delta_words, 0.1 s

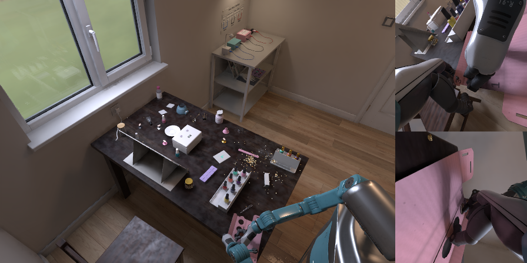R 200 1306 495, -62 72 32, -46 -1 -89, 23, tips 16 22 106, 16 76 110, 6 44 74. L 163 1303 446, 2 100 -5, 39 -5 -92, 22, tips 17 -21 106, 16 -73 108, 6 -42 73. Base. Camera 2058, 0 71 71, 100 0 0

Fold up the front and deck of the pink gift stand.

R left 2 down 5 away 2 tipaway 0 close 19t502515495i503486494m500500498 L right 6 down 4 cw 1 close 4t500500500i502510494m500500502 B500500500
